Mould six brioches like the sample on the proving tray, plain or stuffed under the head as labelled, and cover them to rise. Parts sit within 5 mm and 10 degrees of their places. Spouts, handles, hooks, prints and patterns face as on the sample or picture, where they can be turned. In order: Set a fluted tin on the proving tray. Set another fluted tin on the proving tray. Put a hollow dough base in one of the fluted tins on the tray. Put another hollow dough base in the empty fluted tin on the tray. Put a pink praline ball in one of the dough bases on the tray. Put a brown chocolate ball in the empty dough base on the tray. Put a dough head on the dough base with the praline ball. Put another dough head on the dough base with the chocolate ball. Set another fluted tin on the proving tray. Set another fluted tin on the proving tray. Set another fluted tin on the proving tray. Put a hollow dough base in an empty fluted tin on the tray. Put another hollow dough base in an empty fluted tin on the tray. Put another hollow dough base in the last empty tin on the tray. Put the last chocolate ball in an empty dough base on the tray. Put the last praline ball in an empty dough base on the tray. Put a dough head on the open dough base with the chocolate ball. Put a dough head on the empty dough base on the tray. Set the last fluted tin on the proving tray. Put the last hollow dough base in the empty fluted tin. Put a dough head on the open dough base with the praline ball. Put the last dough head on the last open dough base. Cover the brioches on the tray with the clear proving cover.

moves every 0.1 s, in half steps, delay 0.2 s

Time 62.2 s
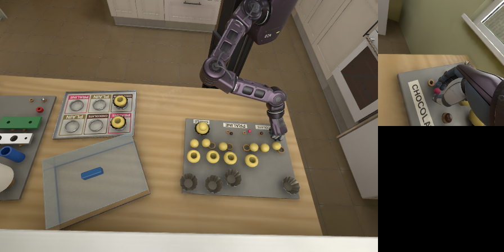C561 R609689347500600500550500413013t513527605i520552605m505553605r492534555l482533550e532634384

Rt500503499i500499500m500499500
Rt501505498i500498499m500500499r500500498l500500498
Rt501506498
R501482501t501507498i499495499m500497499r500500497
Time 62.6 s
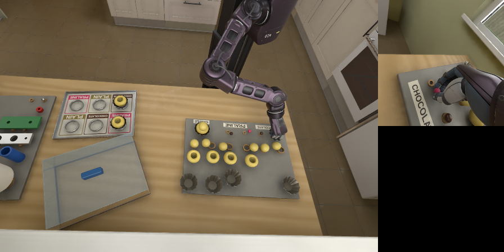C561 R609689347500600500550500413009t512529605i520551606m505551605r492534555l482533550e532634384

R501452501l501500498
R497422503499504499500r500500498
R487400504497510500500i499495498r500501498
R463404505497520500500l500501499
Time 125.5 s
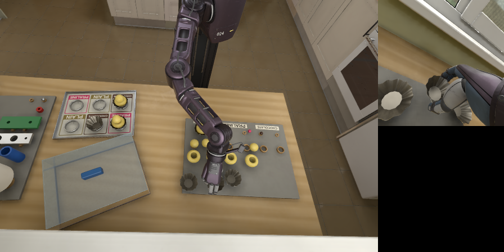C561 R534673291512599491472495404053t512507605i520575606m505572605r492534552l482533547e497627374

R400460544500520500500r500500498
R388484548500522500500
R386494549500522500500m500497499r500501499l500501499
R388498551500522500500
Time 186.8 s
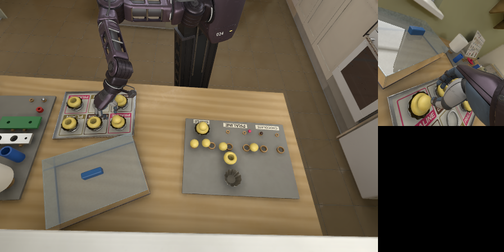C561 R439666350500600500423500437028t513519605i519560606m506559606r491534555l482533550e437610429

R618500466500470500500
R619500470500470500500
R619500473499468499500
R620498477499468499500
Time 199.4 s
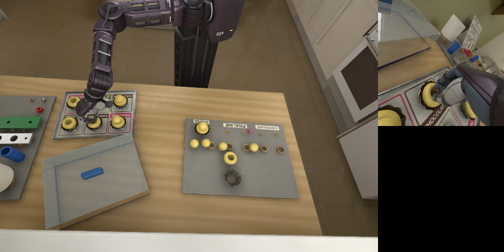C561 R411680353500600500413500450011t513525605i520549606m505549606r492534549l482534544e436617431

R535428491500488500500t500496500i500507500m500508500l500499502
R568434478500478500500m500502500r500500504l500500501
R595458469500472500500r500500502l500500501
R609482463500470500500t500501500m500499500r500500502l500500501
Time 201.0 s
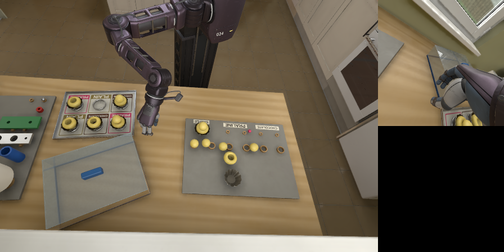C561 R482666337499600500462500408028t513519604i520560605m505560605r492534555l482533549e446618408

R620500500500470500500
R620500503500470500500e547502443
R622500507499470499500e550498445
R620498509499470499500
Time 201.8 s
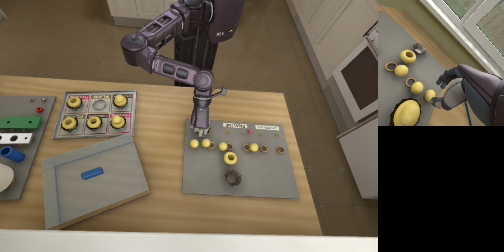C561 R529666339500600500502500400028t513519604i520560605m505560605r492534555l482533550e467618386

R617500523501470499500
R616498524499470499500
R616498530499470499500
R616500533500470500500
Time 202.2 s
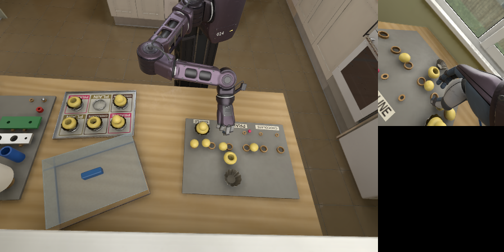C561 R552666342500600501522501402028t513519604i520560605m505560605r492534555l482533550e482619378

R614512534500470500500
R606526531500472500500
R576552524499478499500
R544570513499486499500e543472492
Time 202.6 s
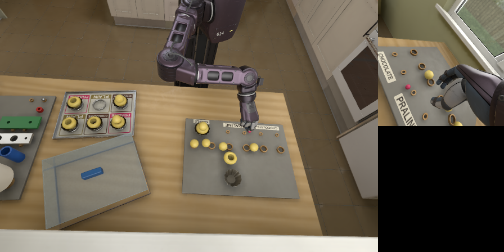C561 R575667348499600500542500409028t513519604i520560605m505560605r492534555l482533550e499621373

R517566506499492499500e524468496
R501546501e510486499
R499528504
hold
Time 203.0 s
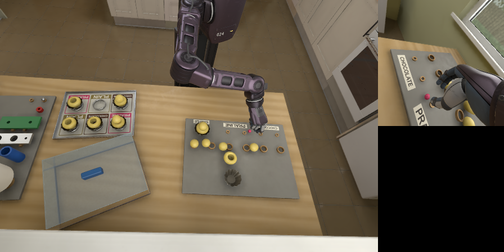C561 R583679350500600500550500413028t513519604i520560605m505560605r492534555l482533550e505619372

hold
hold
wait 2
R500498503
R499498504
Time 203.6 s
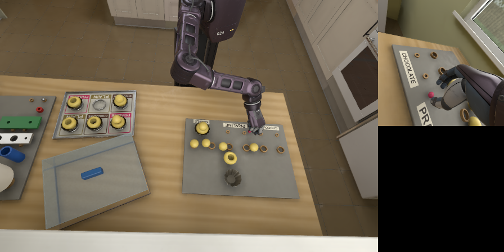C561 R583682351500600500550500413028t513519604i520560605m505560605r492534555l482533550e505620372

hold
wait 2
R501514501
R501530501
R501538501
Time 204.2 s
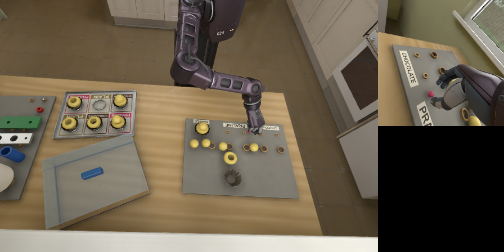C561 R582683351500600500550500413028t513519604i520560605m505560605r492534555l482533550e505620373

R503532503
R501520504
R500508503500500500500
hold
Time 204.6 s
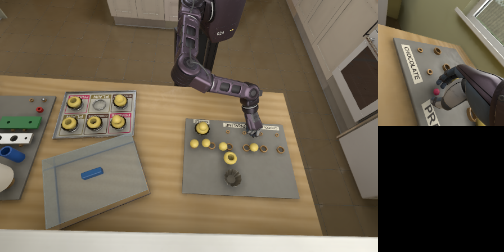C561 R582689351500600500550500413028t513519604i520560605m505560605r492534555l482533550e506624373

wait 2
Rt500505500i499495500m500495500
hold
Ri500494500m500495500
Rt500504500i500495500m500495500
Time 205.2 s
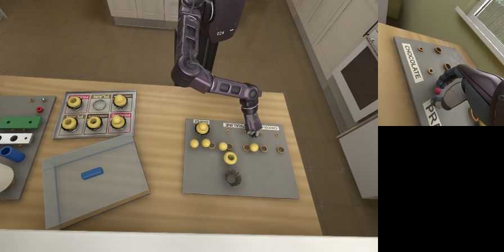C561 R582689351500600500550500413024t513521604i520558605m505557605r492534555l482533550e506624373

R503498503t500504500i500495500m500495500
Ri500494500m500494500
Rt499504500
Rt499502500
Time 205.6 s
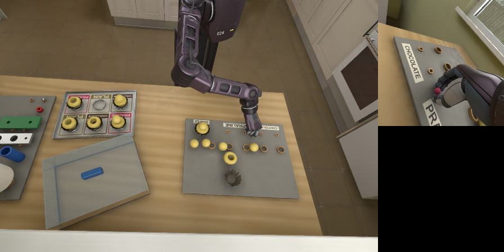C561 R582689351500600500550500413014t513525604i520552606m505552606r492534555l482533550e506624373

Rt500505499i499498499m500498499l500500499
Rt501507498i499498499m500497498r500500497l500500498
R500482503
R500452503t501508498i500496499m500496499l500500498
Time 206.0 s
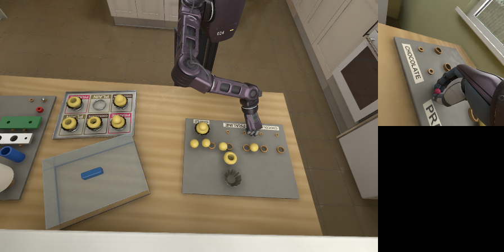C561 R583689351500600500550500413010t512527605i520549606m505549606r492534555l482533550e506624373

R494420500500504500500i500495499r500500498l500500498
R487398498500510500500r500500498
R462404492500516500500m499495498r500500498l500500498
R431426486500524500500e443456511
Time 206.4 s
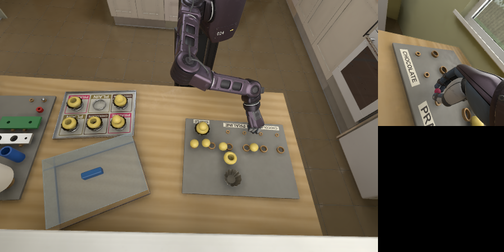C561 R582679351500600500548500412008t513528605i520548606m506549606r492534552l482533547e503617373

R401456479500530500500e428458517
R389478477500532500500t501508498m500496498r500501499l500501499e422470523
R386492477501534501500e420474527
R384500479501534501500e419486532
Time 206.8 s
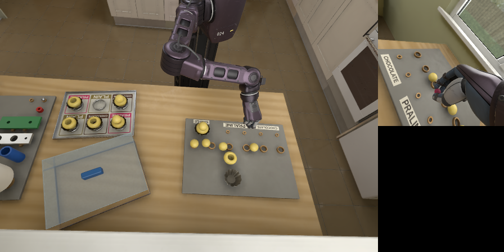C561 R567666347501600500533500406008t513527605i521547606m505548606r492534550l482533546e490609376

R383500480500532500500e420496536
R383498483499532501500
R383498486500532503500
R384500490501532501500
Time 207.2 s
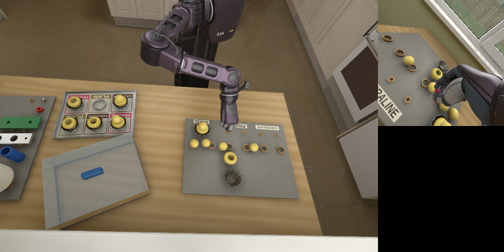C561 R544666343501600500511500401007t513528605i521547606m505548606r492535550l482534545e474608382

R383500491500534500500
R383500494499534501500
R384498496500532503500
R384498499501532501500
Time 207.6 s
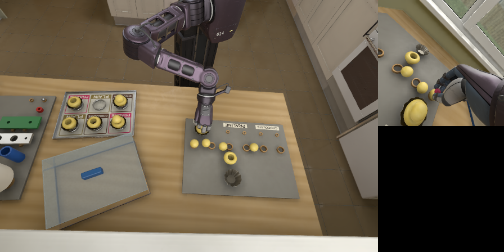C561 R521666340501600500488500401007t513528605i521547606m505548606r492535550l482534545e460612392

R385498503500532500500
R383500506499532501500
R388500509499530501500
R398500510500528500500
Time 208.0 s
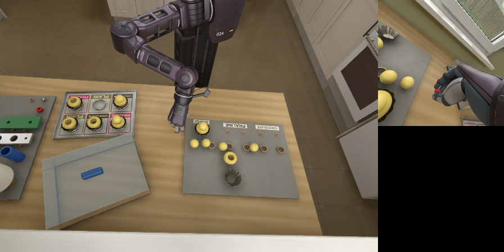C561 R497666340501600500467500406007t513528605i521547606m505548606r492535550l482534545e449616404

R405498512500528500500
R399498514501530501500
R391500520500532503500
R387500524500532503500
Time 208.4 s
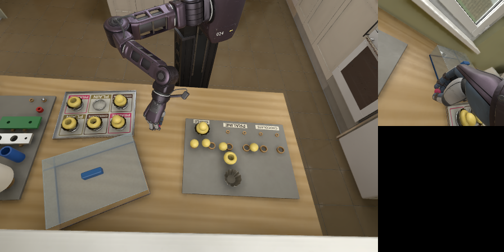C561 R477666341501600500449500414007t513528605i521547606m505548606r492535550l482534545e442619414

R387500527500532500500
R386498530500532500500
R388498534500532500500
R389500538500532503500
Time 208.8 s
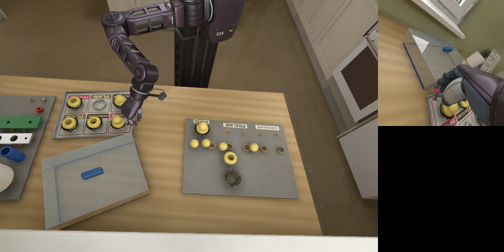C561 R454666346501600500432501427007t513528605i521547606m505548606r492535550l482534545e438621425

R391500540500532503500
R392498541500534503500
R393498545500534500500
R395500550500532500500
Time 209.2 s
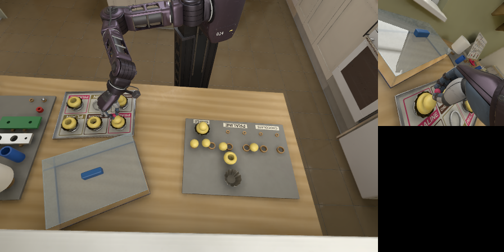C561 R431666353500600500417500444007t513528605i521547606m505548606r492535550l482534545e435621434

R396500554500532500500
R399498557500532503500
R400498558500532503500
R402500560501532501500
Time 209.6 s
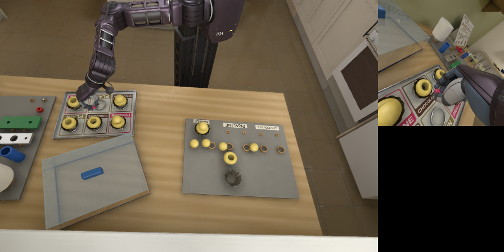C561 R410666363501600500407501464007t513528605i521547606m505548606r492535550l482534545e434621441

R404504562500532500500
R417516556499522501500
R434530544500512503500
R463538525
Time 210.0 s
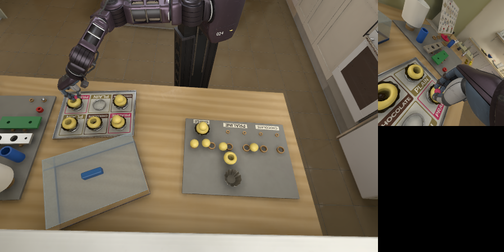C561 R390666375501600500401501484007t513528605i521547606m505548606r492535550l482534545e434620445

R487538510
R501524501500500500500
hold
R504500499
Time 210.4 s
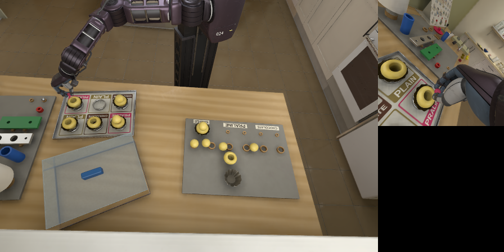C561 R383674380500600500401500487007t513528605i521547606m505548606r492535550l482534545e434621445

hold
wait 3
R506498497
Re503430475
Re506396460
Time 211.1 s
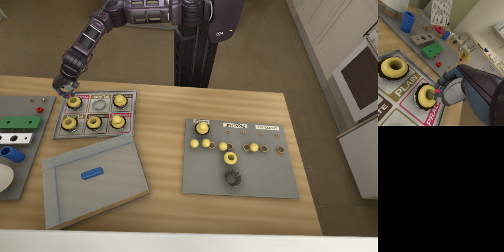C561 R383674379500600500401500487007t513528605i521547606m505548606r492535550l482534545e434621445

hold
hold
hold
R499512499
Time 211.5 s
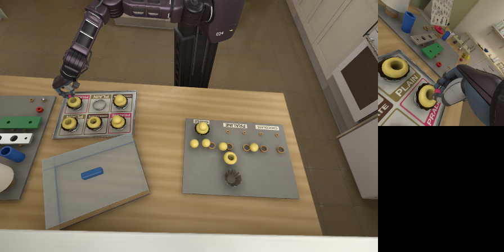C561 R384674379500600500401500487007t513528605i521547606m505548606r492535550l482534545e435607441

R499526499
R499530499
R500524500
R503514500
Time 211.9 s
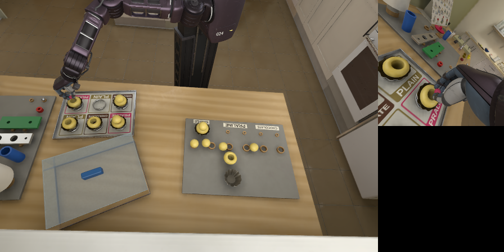C561 R383678379500600500401500487007t513528605i521547606m505548606r492535550l482534545e435609439

hold
hold
hold
Rt501504499i499498499m500499499
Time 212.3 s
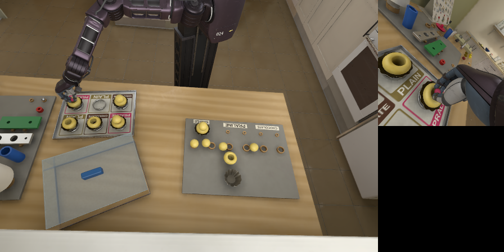C561 R383680379500600500401500487007t513528605i521547606m505548606r492535550l482534545e435609438

R501496501t500501500i500499500m500499500
R503498500t500498500i500502500m500502500
R503494500t500496500i500504500m500504500
R503468500t500490499i500512499m500512499r500500501l500500501
R509438497500498500500t500480499i500522499m500520499r500500502l500499502
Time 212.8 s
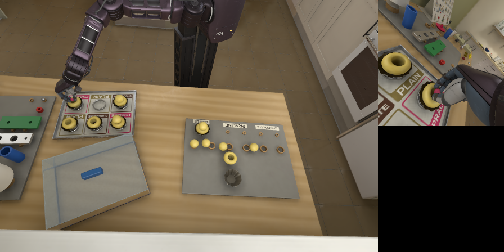C561 R383680379500600500401500487012t513525605i521549606m505550606r492535550l482534545e435609438

R537428481500488500500t499485500m500518500l500499503e501478521
R568436464500478500500i499511500m500511500r500500502l500499503e501482518
R593460452500472500500l501499502e501490510
R605482445500470500500r500500502l501499502e501494496
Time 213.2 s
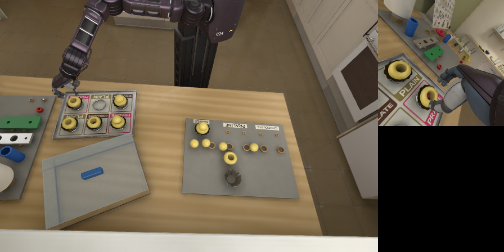C561 R389668376500600500402500480049t513509605i520570605m505570605r492535552l482533548e435605442

R611496442500468500500l500500501e502498484
R612500443500468500500r500500502l500500501e502502479
R615500446500468500500e502508476
R615498449500468500500
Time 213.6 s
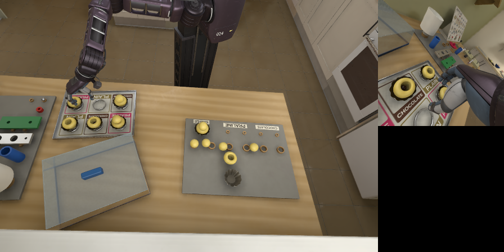C561 R410666365500600500408500460050t512508605i520571605m505571605r492535554l482533550e435604441

R615498449500468500500r500499501
R614500453501470499500
R615500455500470497500
R617500456499468499500
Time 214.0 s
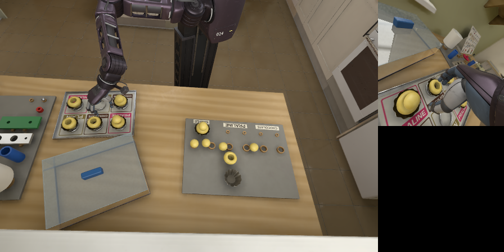C561 R429665356499600500418499443050t512508605i520571605m505571605r492534555l482533550e436605436

R618500458500468500500
R618500460500468500500
R618500463500470500500
R618498466500470500500
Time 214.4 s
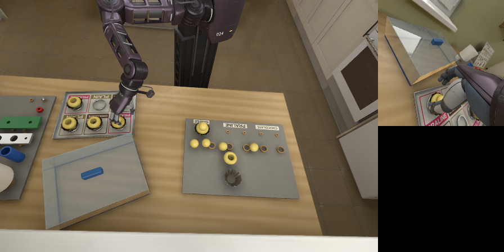C561 R455666347500600500433500425050t512508605i520571605m505571605r492534555l482533550e439610424

R619498468500468500500
R618500469499468499500
R611500473499472499500
R601500477501474499500
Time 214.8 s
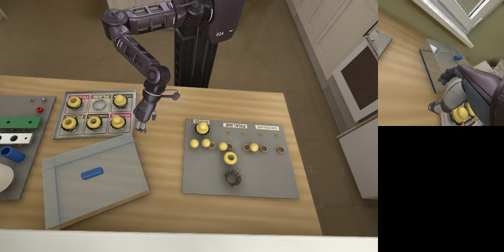C561 R478666340500600500451500413050t512508605i520571605m505571605r492534555l482533550e444616412

R598498480500474500500
R606500480500472500500
R616498479500472500500
R620498480500470500500e560494436
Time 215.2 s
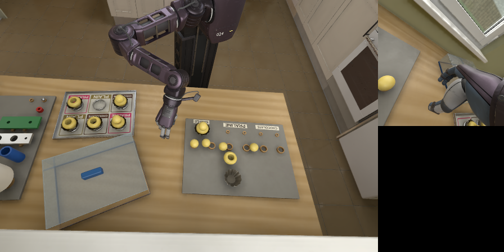C561 R498666336500600500467500405050t512508605i520571605m505571605r492534555l482533550e452621400

R623500483499468499500e562486440
R623500486499468499500
R622498487499470499500
R623498489500470500500
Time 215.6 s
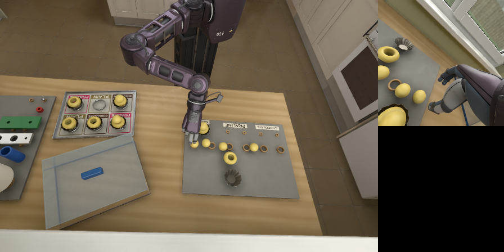C561 R522666332500600500488500401050t512508605i520571605m505571605r492534555l482533550e464619388

R622498490500470500500
R623500494500468500500
R623500497499468499500
R622498499499468499500
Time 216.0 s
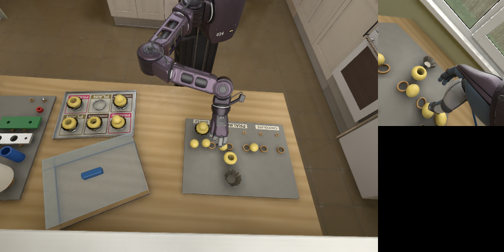C561 R546666330500600500509500400050t512508605i520571605m505571605r492534555l482533550e480620379

R622500499499470499500
R623502500500470500500
R612514503500474500500
R592534503499480499500e578466488
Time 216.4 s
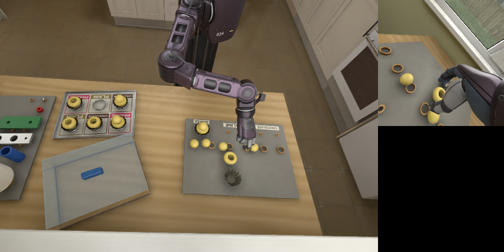C561 R570666329499600500529501404050t512508605i520571605m505571605r492534555l482533550e498621373

R559550504499490499500e558468494
R525548500e530494499
R506540503
R499520501
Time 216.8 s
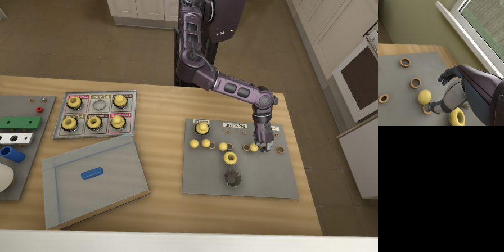C561 R583674329500600500538500407050t512508605i520571605m505571605r492534555l482533550e510618372

hold
hold
hold
hold
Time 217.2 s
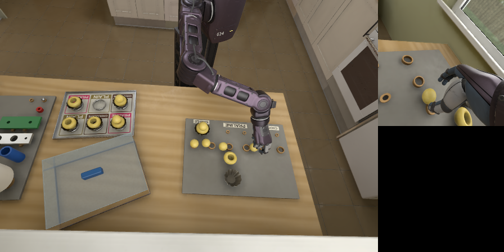C561 R583677329500600500538500407050t512508605i520571605m505571605r492534555l482533550e511620372

R500498503
R499498504
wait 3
R500520503
R500540503
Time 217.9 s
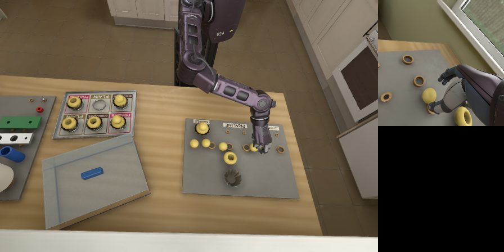C561 R583677330500600500538500407050t512508605i520571605m505571605r492534555l482533550e510620372

R500550503
R501542501
R503526503
hold
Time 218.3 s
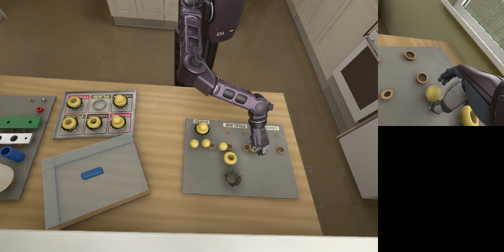C561 R583684330500600500538500407050t512508605i520571605m505571605r492534555l482533550e511624372

R500500503
hold
hold
Rt500511500i500488500m500488500
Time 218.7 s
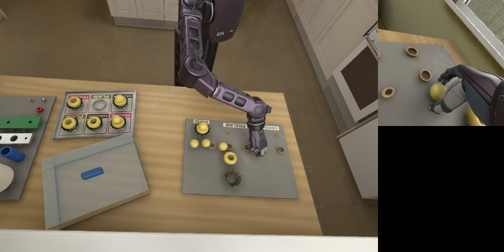C561 R583687330500600500538500407050t512508605i520571605m505571605r492534555l482533550e511625373

hold
Rt500511500i500489500m500489500
Rt500504500
Rt501503499i500498499m500499499
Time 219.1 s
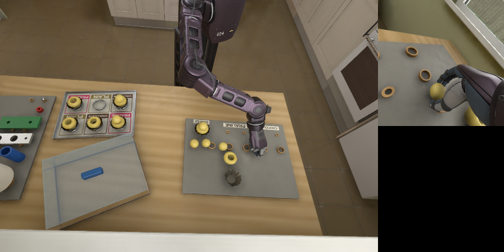C561 R583687330500600500538500407032t512516605i520561606m505561605r492534555l482533550e511625373

Rt501506498i500498499m500499499r500500498l500500498
R500496503l501500498
R500488503t500507499i499495500m500496500r500500497
R500472503m500496499l501500498
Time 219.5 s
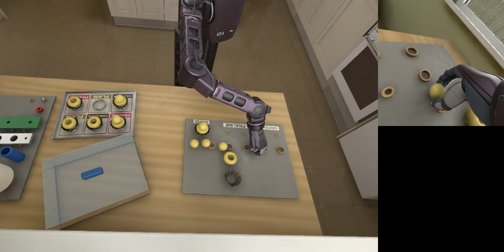C561 R583687330500600500538500407030t513517604i520560605m505560605r492534554l482533549e511625373

R503454503
R497428503500502500500i500496499m500497499r500500498
R486406503500508500500
R459406504500516500500
